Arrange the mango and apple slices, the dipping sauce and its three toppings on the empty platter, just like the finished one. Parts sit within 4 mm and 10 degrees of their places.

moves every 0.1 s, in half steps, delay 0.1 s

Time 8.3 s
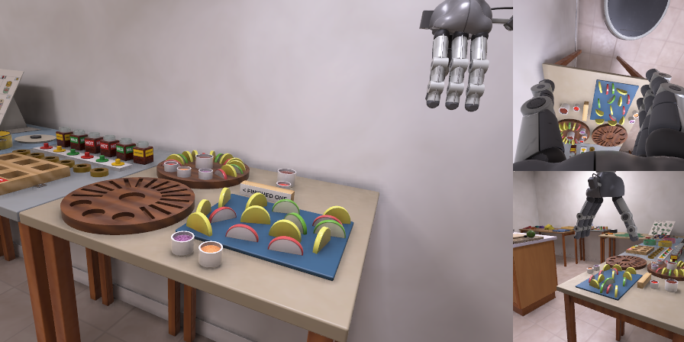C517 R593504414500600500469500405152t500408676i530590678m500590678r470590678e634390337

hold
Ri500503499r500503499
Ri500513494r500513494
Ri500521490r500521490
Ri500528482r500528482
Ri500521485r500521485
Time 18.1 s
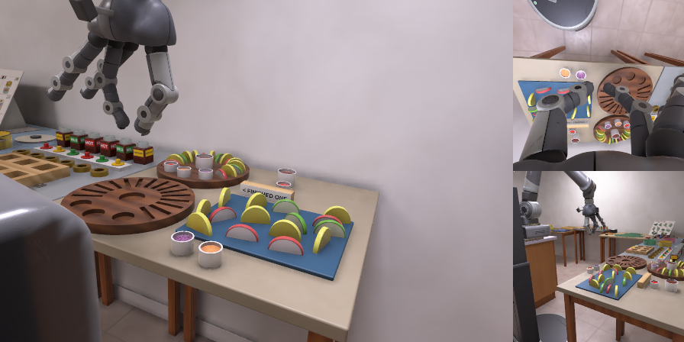C517 R456519379491599505410489543016t500480676i530624657m500519678r470624657e452390297

B553496436
R500500500 B551496438
B548497442
B546497447
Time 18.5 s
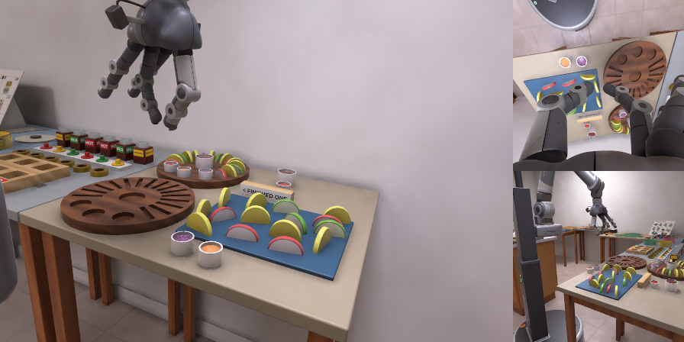C517 R463519393492599507421489561016t500480676i530624657m500519678r470624657e442390314

B543497449
B540498453
R500500500 B537498459
B534499462
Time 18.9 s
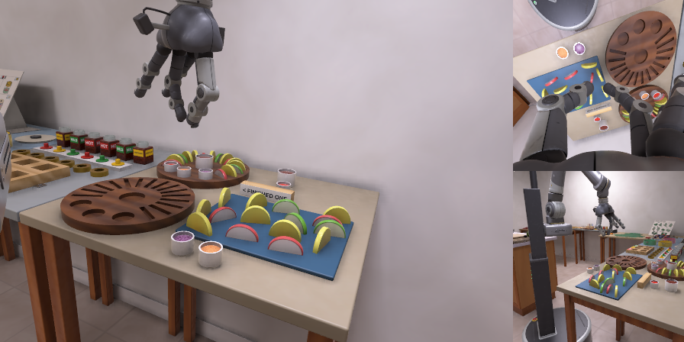C517 R471519403493599508432489573016t500480676i530624657m500519678r470624657e438390328

B530499467
B526499471
B523499475
B519500479
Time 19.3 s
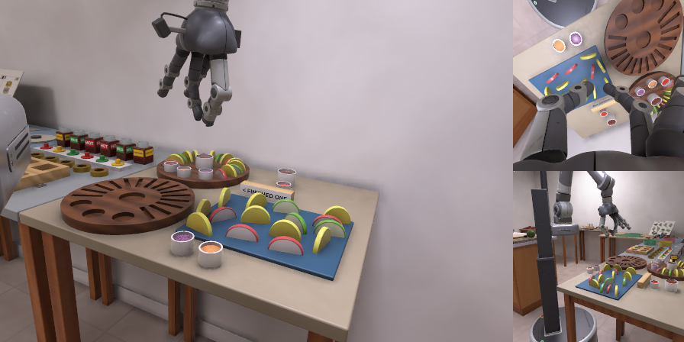C517 R477519409494599509440489579016t500480676i530624657m500519678r470624657e436390338

B516500483
R497500500500498500500 B512500487
B508500490
B504500494
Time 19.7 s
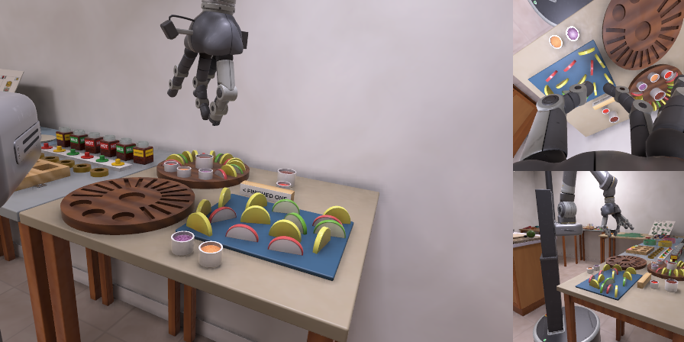C517 R479519412494599509443489581016t500480676i530624657m500519678r470624657e435390343

R501498498
hold
hold
hold
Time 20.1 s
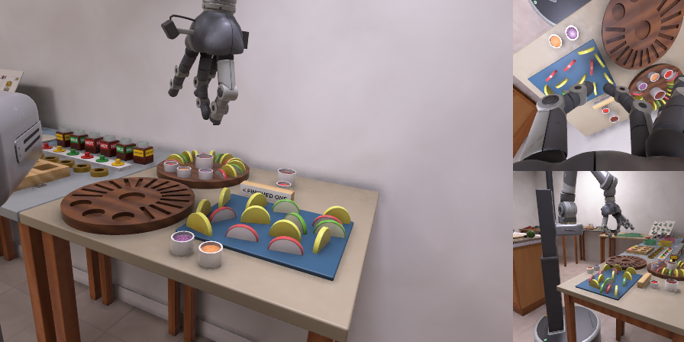C517 R479519412494599509443489581016t500480676i530624657m500519678r470624657e435390343

hold
hold
hold
hold
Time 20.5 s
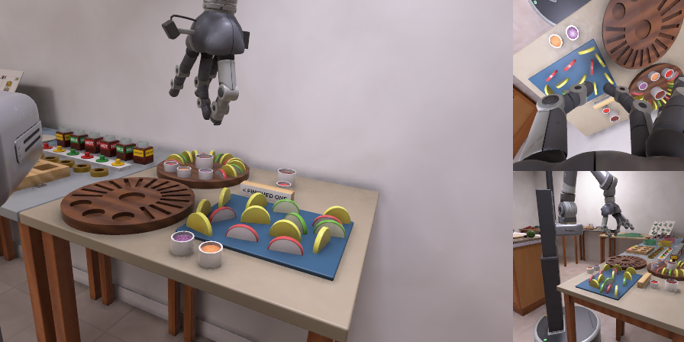C517 R479519412494599509443489582016t500480676i530624657m500519678r470624657e435390343

R510492506
R522488514
R527504515
R525532514
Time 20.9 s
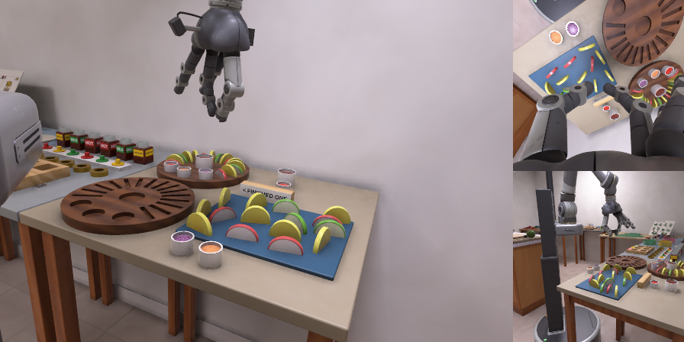C517 R483518414494599509443489582016t500480676i530624657m500519678r470624657e437391345

R519566511
R512596508
R506612505500502500500
R503616503
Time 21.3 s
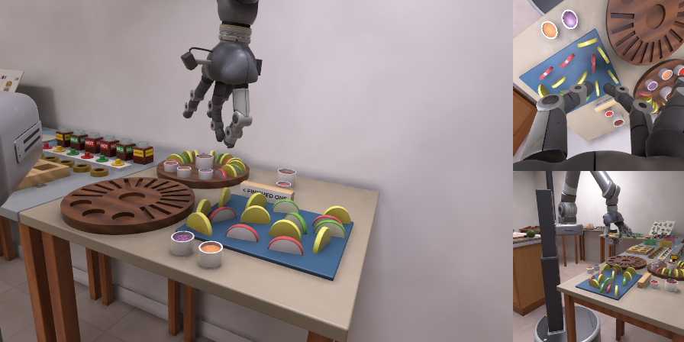C517 R486537416493599508444489582016t500480676i530624657m500519678r470624657e447397356

R502612501
R500602500
R500580500
R498556499
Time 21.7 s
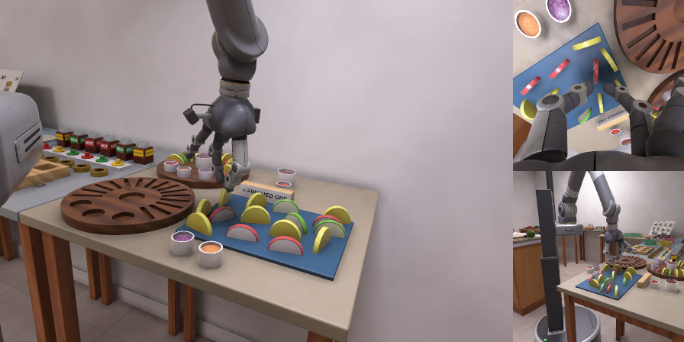C517 R487559416493599508444490582016t500480676i530624657m500519678r470624657e458407367

R498528499
R498508499
hold
hold
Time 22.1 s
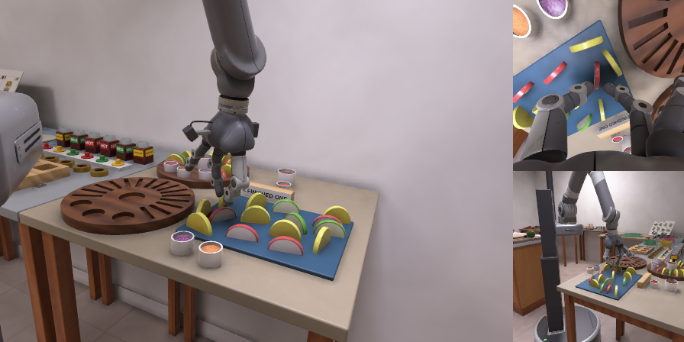C517 R487562416494599509444489582016t500480676i530624657m500519678r470624657e460409369

hold
R499518502
R499536502500502500500
R499540502
R500532500t500504500m500495500
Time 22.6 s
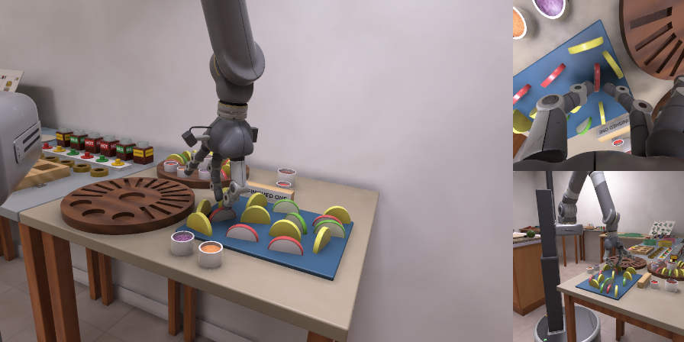C517 R487567416494599509445489583016t500480676i530624657m500519678r470624657e462413372

R500518497t500505500
Rt500505500m500495500
Rt500505500m500494500
Rt500501500m500498500
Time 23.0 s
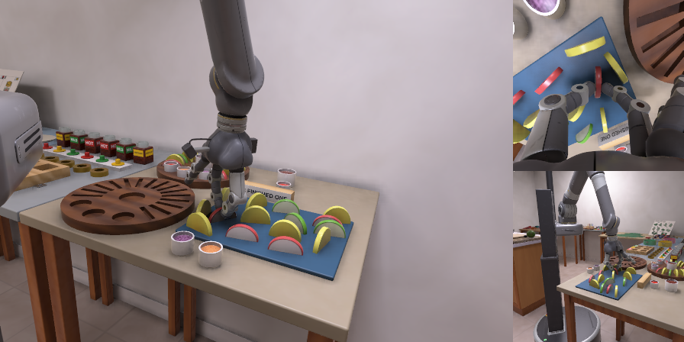C517 R487571416494599509445489583008t500483676i530624657m500515679r470624657e464414373

Rt500502499i500497503m500495498r500497503
R500496500i500494505r500494505
R500480500t500504499i500493506m500494498r500493506
R500460500
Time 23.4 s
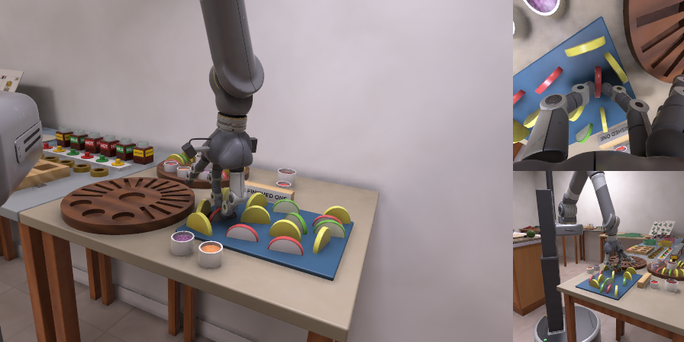C517 R487570416494599509445489583006t500483676i530621660m500513678r470621660e463413372

R498444499i500495504r500495504
R495440503
R477452520
R457468542
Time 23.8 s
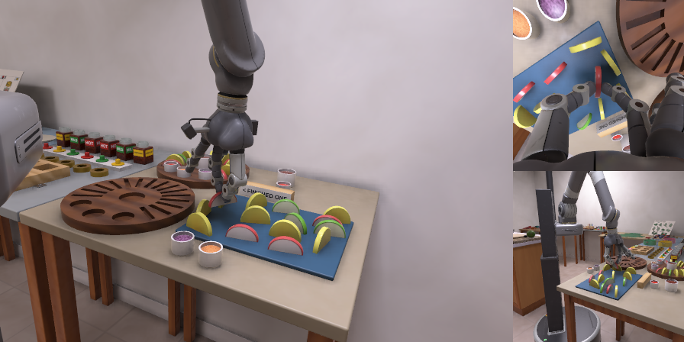C517 R486558417494599509445489583006t500484676i530616665m500513679r470616665e456406367

R431484562498502499500
R414494576
R404500581500502500500
R407506581
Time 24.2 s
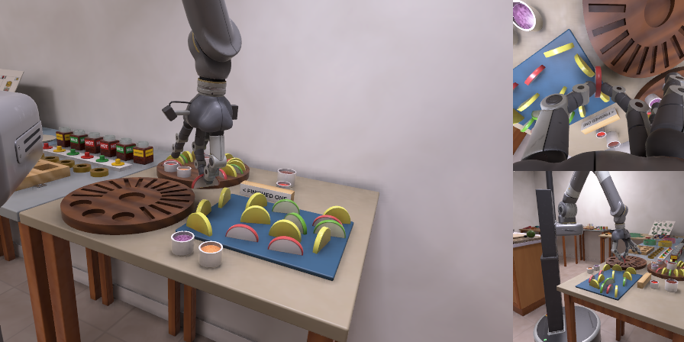C517 R470555431495599509446490583006t500484676i530615665m500513679r470615665e445407375

R418522572502502501500
R430538561502502501500
R456548539500502500500
R481546516
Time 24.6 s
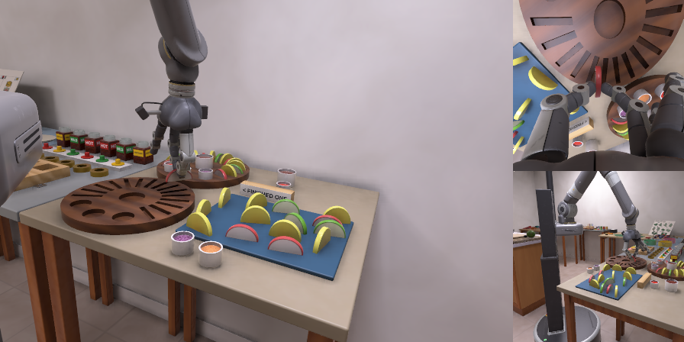C517 R453561446495600508447490584006t500484676i530615665m500513679r470615665e438413386

R497526503
R501508498
hold
R500500500502500501500
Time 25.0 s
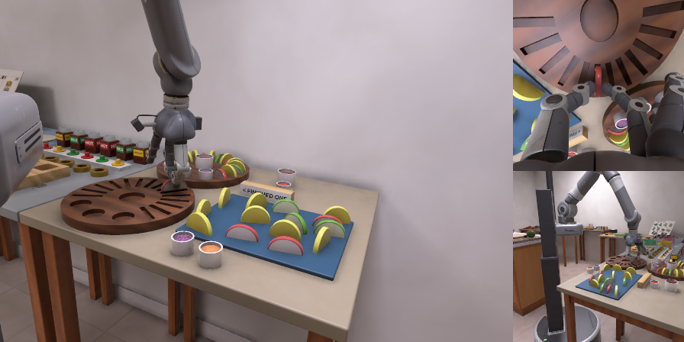C517 R452566447495600508447490584006t500484676i530615665m500513679r470615665e439415388

hold
hold
R498502499498500499500
R498504499497502497500
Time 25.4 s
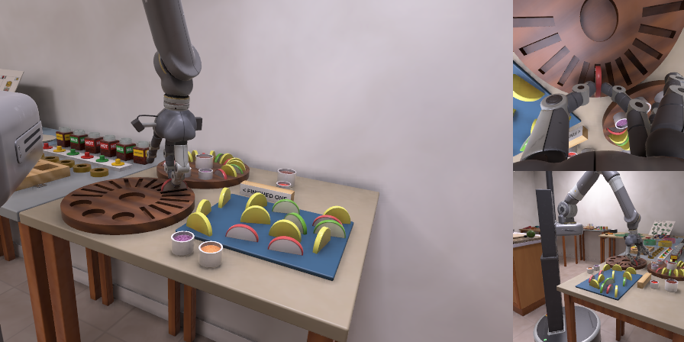C517 R452566447494599509447489584006t500484676i530615665m500513679r470615665e439416388

R498506499
R498508499
R501510498
R501512498
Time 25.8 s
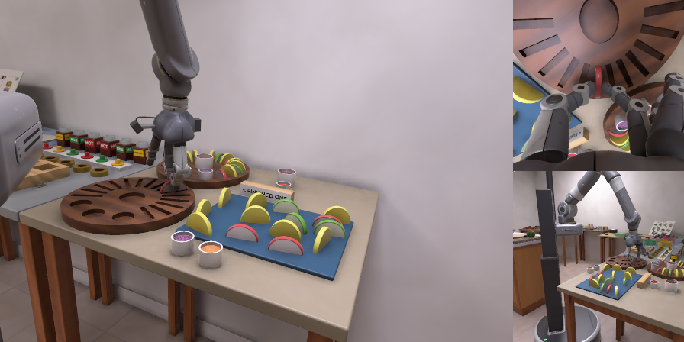C517 R452568447495600508448491585006t500484676i530615665m500513679r470615665e438417389

R500510500
R500506500t500503499i500499501m500496499r500499501
Rt500501500i500499500m500499500r500499500
Rt500499500i500500499m500501500r500500499
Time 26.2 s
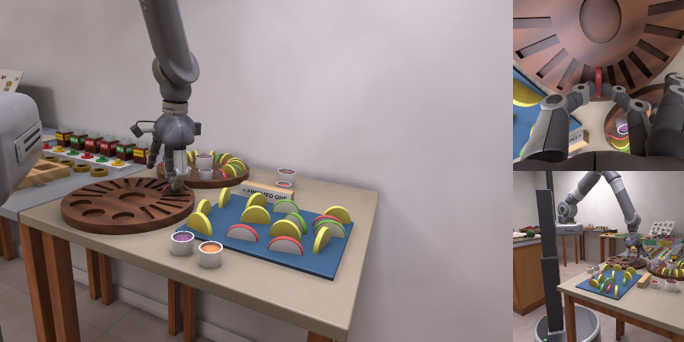C517 R452570447495600508448491585006t500484676i530615665m500514679r470615665e439418390

Rt500498500i500501499m500502500r500501499
Rt500496500m500503500
Rt500495500i500501500m500504500r500501500
Ri500504497m500504499r500504497
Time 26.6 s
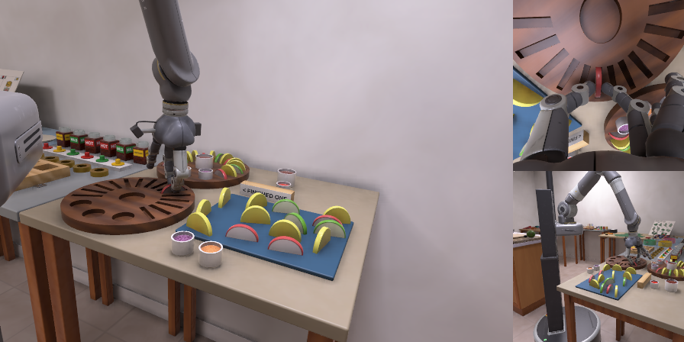C517 R452570447495600508448491585011t500482677i530616664m500516679r470616664e439418390

Rt500498499i500506495m500502499r500506495
Ri500507494r500507494
Ri500506495r500506495
R500496500
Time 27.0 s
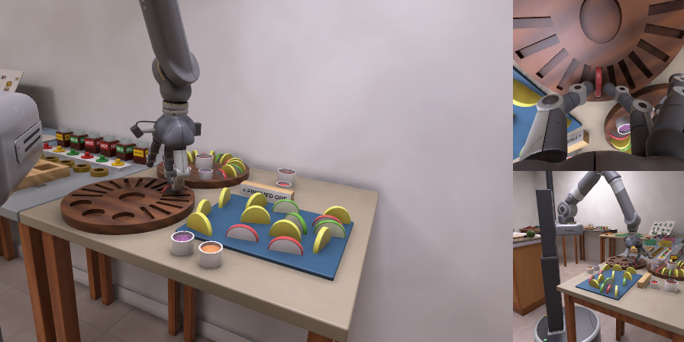C517 R452570447495600508448491585016t500479676i530621660m500519678r470621660e439418390

R500482500
R503464500i500501499r500501499
R513456498500498500500
R526458494
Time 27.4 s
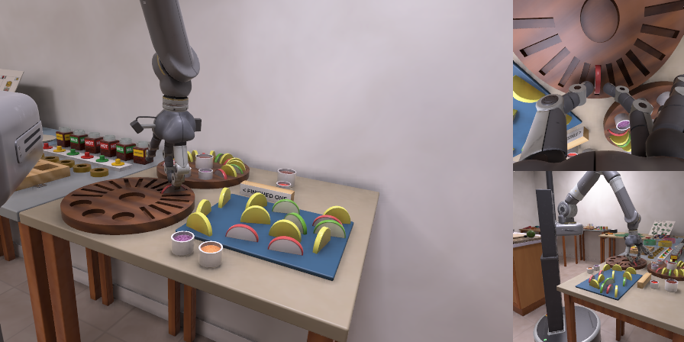C517 R452564447496600508448491585016t500479676i530624657m500519678r470624657e438414386

R559470490499494502500
R591482483500490500500
R609492480502490501500
R613496478502488501500
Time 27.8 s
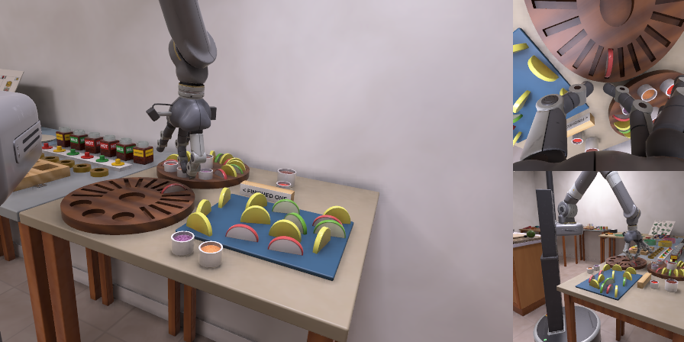C517 R467558444495600508443491582016t500479676i530625657m500519678r470625657e448413381

R616500478500486500500
R614502477500486500500
R610506478500488500500
R601510481500490500500
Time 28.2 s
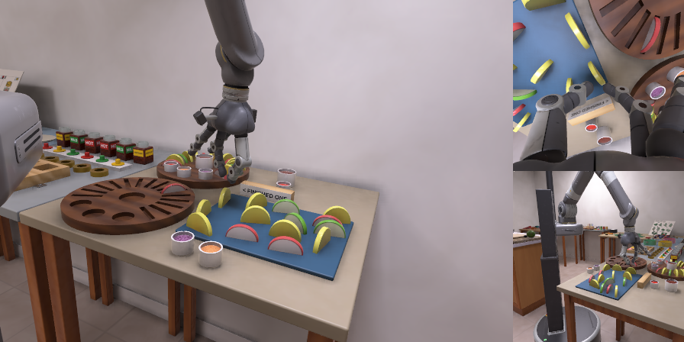C517 R492558439493599508435490575016t500479676i530625657m500519678r470625657e463417377

R573516486500494500500
R543520492500496500500
R518514497
hold
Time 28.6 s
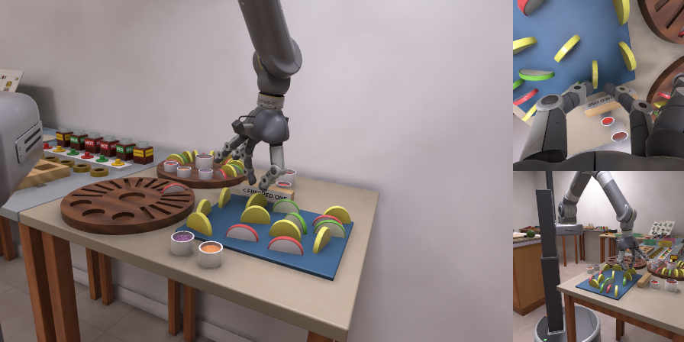C517 R507562436492599507431490572016t500479676i530625657m500519678r470625657e470422377

hold
hold
R500500500
R500506500
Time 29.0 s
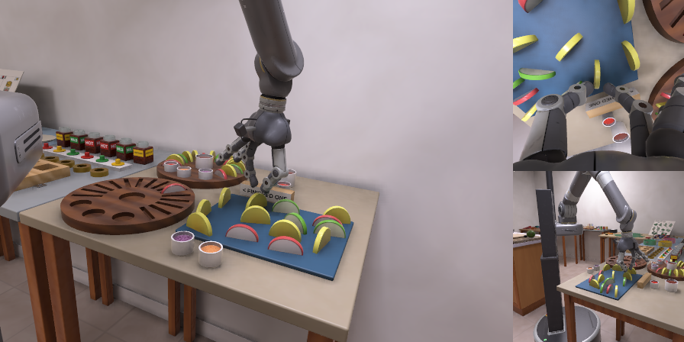C517 R507562436493599507432490572016t500479676i530625657m500519678r470625657e470422377

R500518500
R500528500
R500528500
R500518500t500505500m500495500
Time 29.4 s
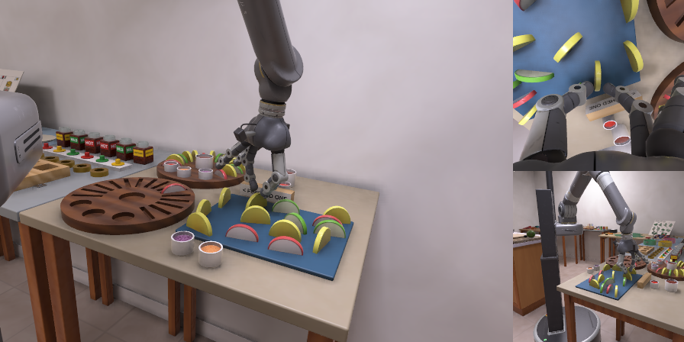C517 R507567436493599507432490572016t500479676i530625657m500519678r470625657e471425378

R500508500
Rm500494500
Rt500505500m500494500
Rt500502500m500499500
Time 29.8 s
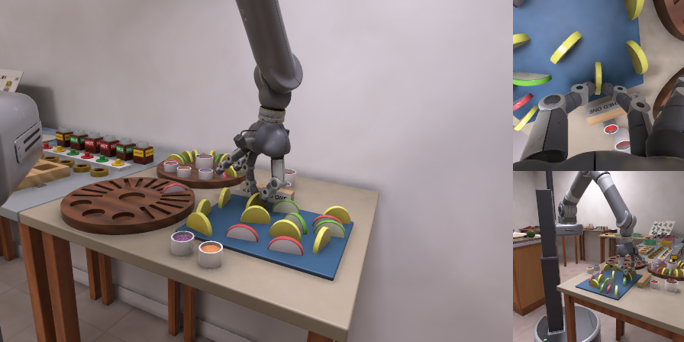C517 R507568436493599507432490572008t500483676i530625657m500514679r470625657e472426379

Rt500502499i500498502m500496498r500498502
R498490499i500494505r500494505
R500470500t500503499i500493506m500494498r500493506
R500452500i500493505r500493505
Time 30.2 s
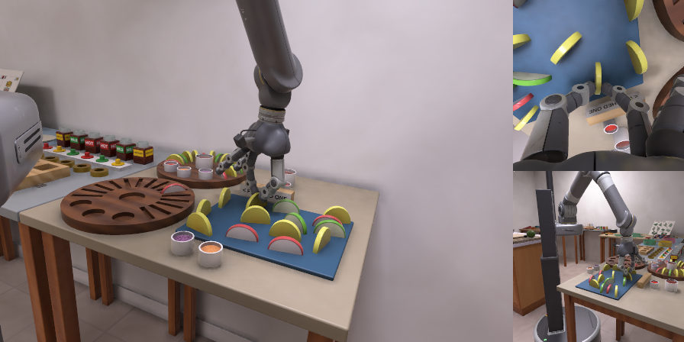C517 R507567436493599507432490572006t500483676i530622660m500513678r470622660e471424378

R500440500t500504499i500494505r500494505
R486446501500504500500e469464487
R461460503500510500500e460466495
R428476507500516500500e449466498
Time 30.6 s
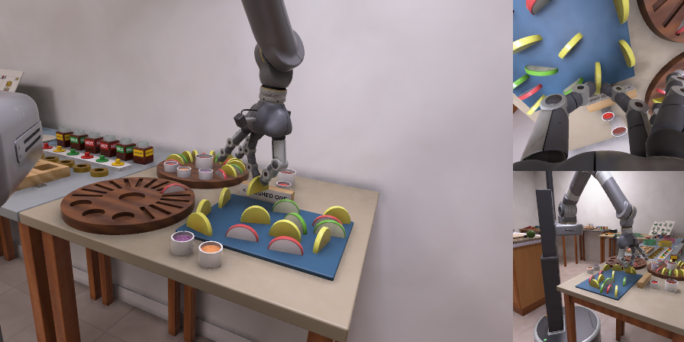C517 R505555436493599508433490574005t500484676i530615665m500513678r470615665e464416375

R400486509500526500500
R383494508500534500500
R377498508500536500500
R380502508499536502500
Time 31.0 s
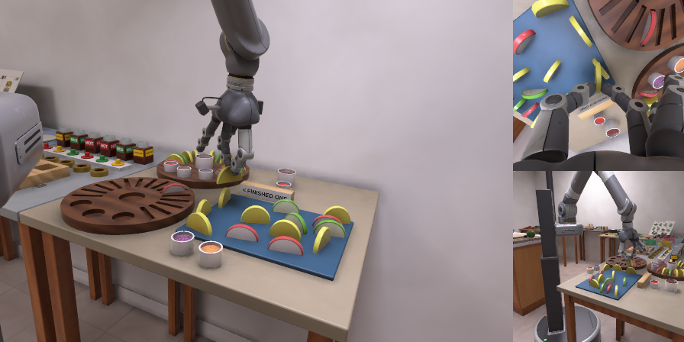C517 R482553438495599510450489586005t500484676i530614666m500513678r470614666e449409376

R383508508499534502500
R399518508499528502500
R430534506500518500500
R463542503500510500500
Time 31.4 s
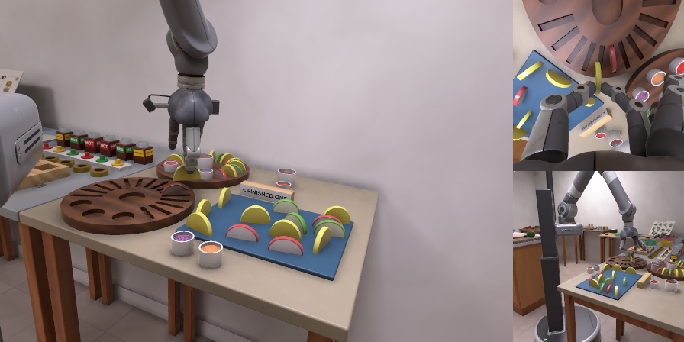C517 R459555440497599510472490595005t500484676i530614666m500513678r470614666e436408380

R489544501
R500532500
R500514500
R500502500
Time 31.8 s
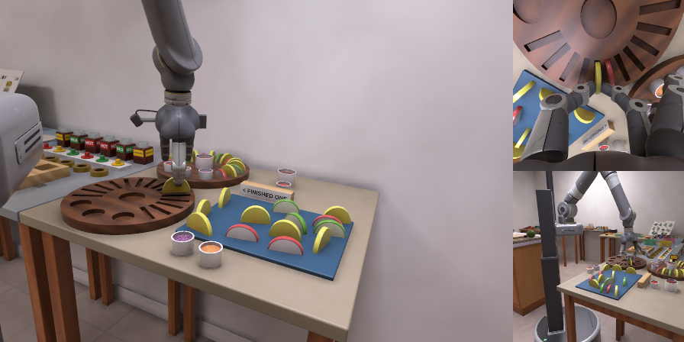C517 R456563440498599510475490596005t500484676i530614666m500513678r470614666e437411384

hold
hold
hold
R498502499
R498504499
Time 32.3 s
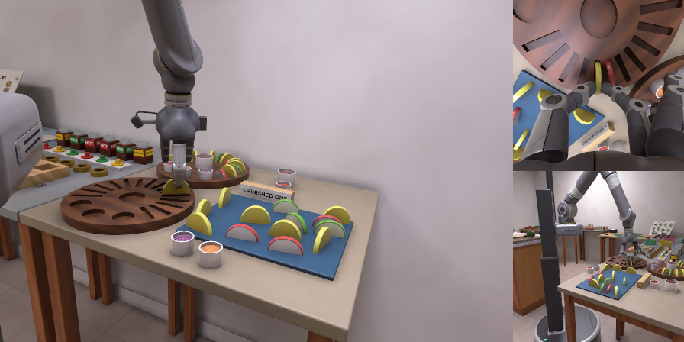C517 R456564440498599510474489596005t500484676i530614666m500513678r470614666e437412384

R500506500
R500508500
R500512500
R500512500
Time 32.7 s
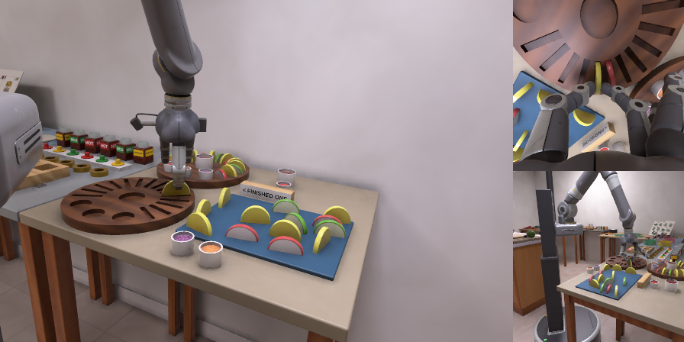C517 R456565440497599510474490596005t500484676i530614666m500513678r470614666e438413385

R499508502
R500506500t500502499m500497499
Rt500501500m500499500
R500500500t500499500m500501500
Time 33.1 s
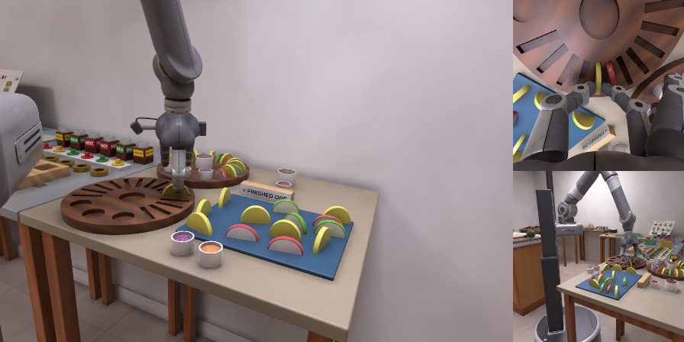C517 R456567440497599510474490596005t500484676i530614666m500513678r470614666e439414386

Rt500498500m500502500
Rt500496500m500503500
hold
Rt500498500i500501499m500503500r500501499
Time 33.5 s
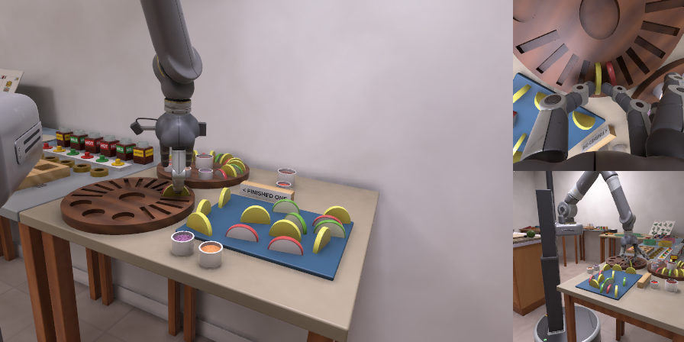C517 R456567440497599510474490596010t500482676i530614666m500515679r470614666e438414386

Ri500506496r500506496
R500498500i500508494r500508494
R500482500i500508493r500508493
R503468500t500499500i500506495m500501500r500506495
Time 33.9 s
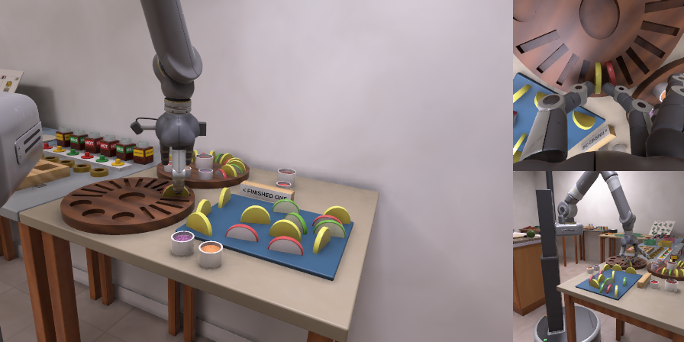C517 R456566440498599510474490596014t500480676i530621660m500518679r470621660e438413385

R515462497500502500500
R534468494500504500500i500502498m500501499r500502498
R567478492500510500500
R594488488500514500500
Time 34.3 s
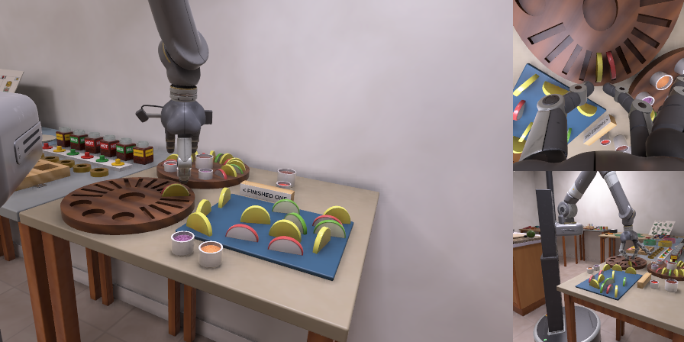C517 R464559439498599511478489597015t500480676i530624658m500518678r470624658e440410381

R608494484499518502500
R612498485499522502500
R612500485500522500500
R612500485501522498500
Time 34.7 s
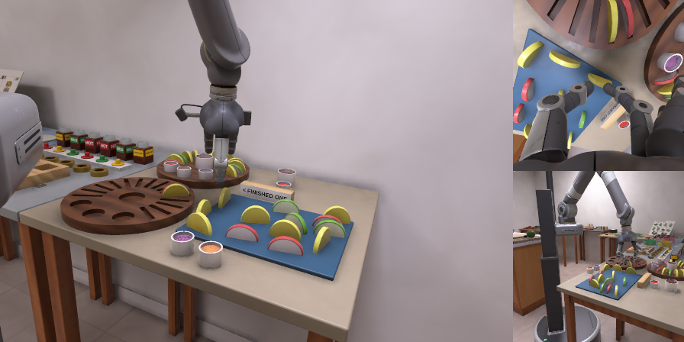C517 R488558436499599510493490599016t500480676i530624657m500519678r470624657e451413380

R612500485501522498500
R611502487500522500500
R607506486500518500500
R598510486501514498500
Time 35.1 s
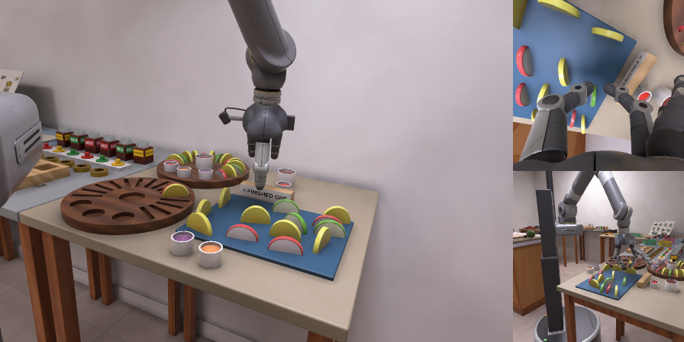C517 R513559433500599510509490599016t500480676i530624657m500519678r470624657e462419379

R570516489501510498500
R541520495500506500500
R517514499
hold
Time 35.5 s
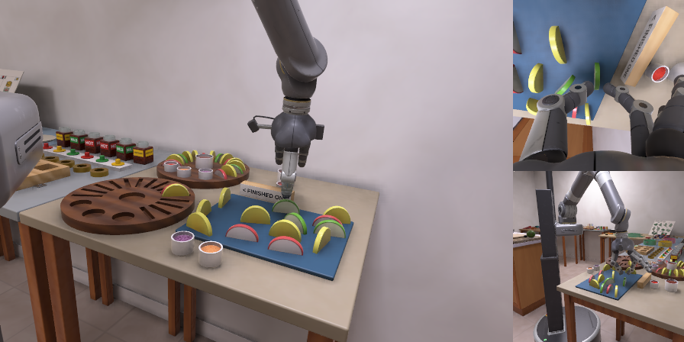C517 R524562431500599510514490598016t500480676i530624657m500519678r470624657e468424380

hold
hold
hold
R499514502
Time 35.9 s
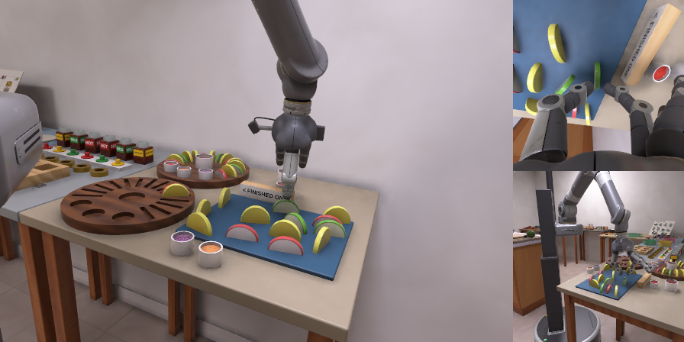C517 R524562431501599510514490598016t500480676i530624657m500519678r470624657e468424380

R499528502
R500534503
R502532501t500505500m500496500
R500518500501500498500t500506500
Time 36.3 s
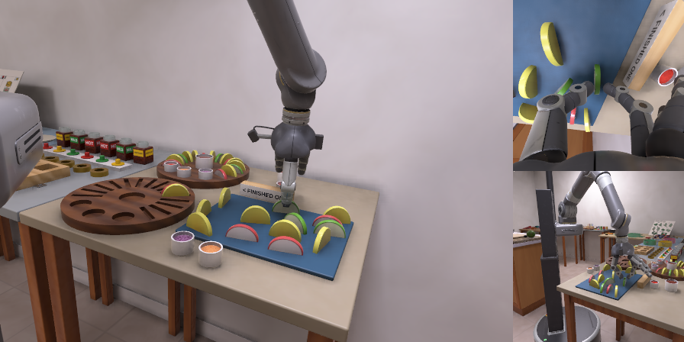C517 R524569432501599510514490598015t500480676i530624657m500518678r470624657e470428382

Rm500496500
Rt500506500m500495500
Rt500501499m500499499
Rt500502498i500497503m500496498r500497503
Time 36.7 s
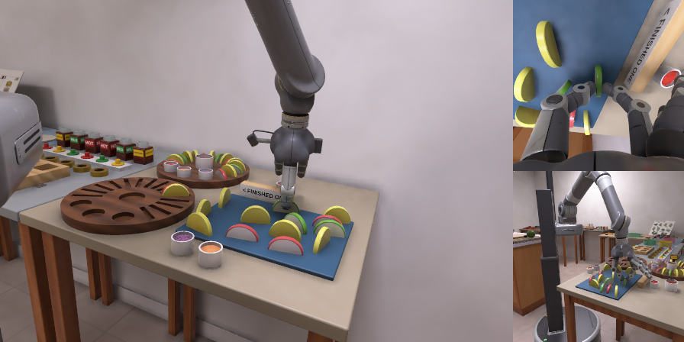C517 R523570432502599511514489598007t500485677i530624657m500515679r470624657e470428382

R500496497i500495505r500495505
R498480499t500504499i500493506m500495499r500493506
R500462500
R500446500
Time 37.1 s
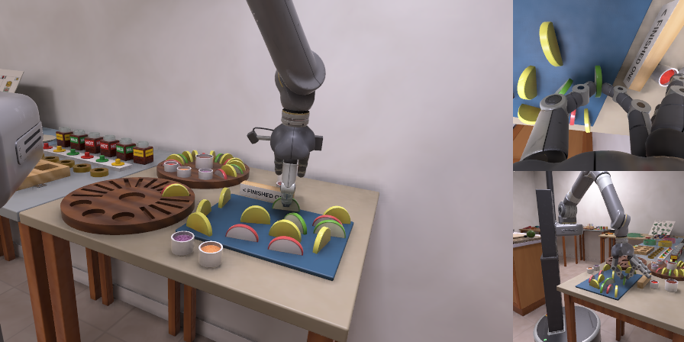C517 R523565431502599511514489598006t500485676i530618663m500515678r470618663e469426381

R496440499i500497502r500497502
R474448499i500496503r500496503
R449464496497504500500
R417478492497506500500e442458498
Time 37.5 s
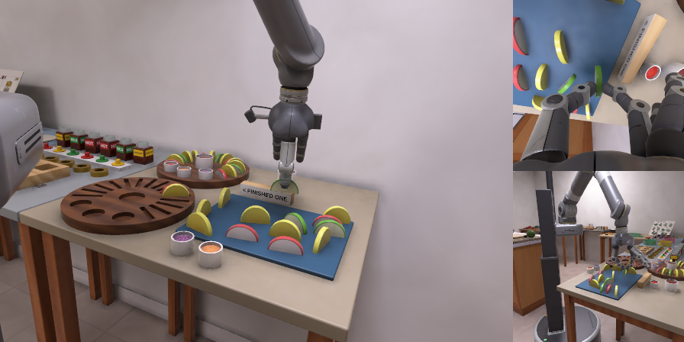C517 R518555431502599511515489598006t500485676i530614665m500515678r470614665e462417378

R393488490500508500500e433456495
R384496488500510500500
R383500487500510500500
R381500488499510502500
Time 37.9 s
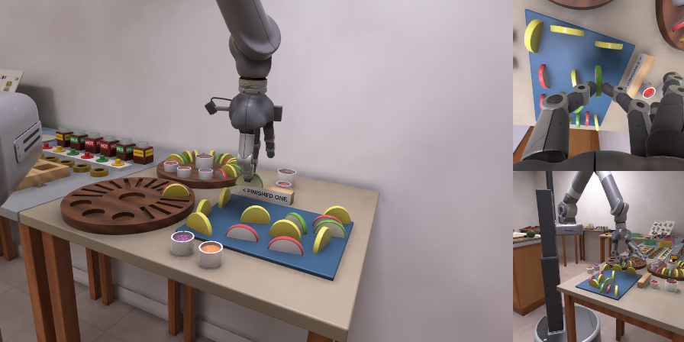C517 R493553429503599511522489597006t500485676i530613666m500515678r470613666e447408376

R381500488499512502500
R381502488499510502500
R383504487499510502500
R393508490499508502500
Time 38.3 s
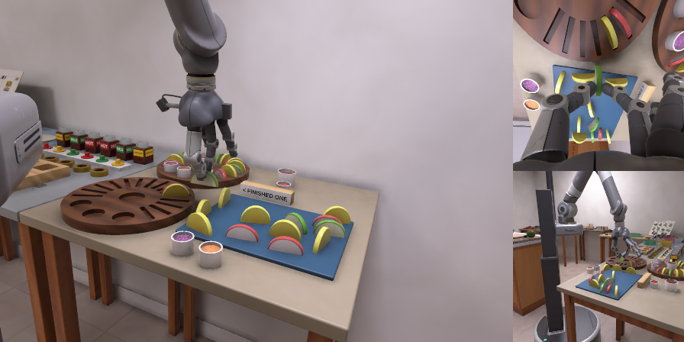C517 R467554426503599510530489595006t500485676i530613666m500515678r470613666e433403374

R410516492499504502500
R444530495499502502500
R477542499500502500500
R494544500
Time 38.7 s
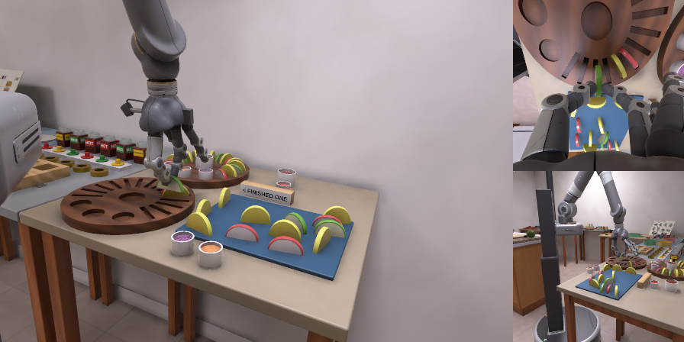C517 R454558425504599510532489594006t500485676i530613666m500515678r470613666e427403376

R498540499
R500522500
R500506500
hold
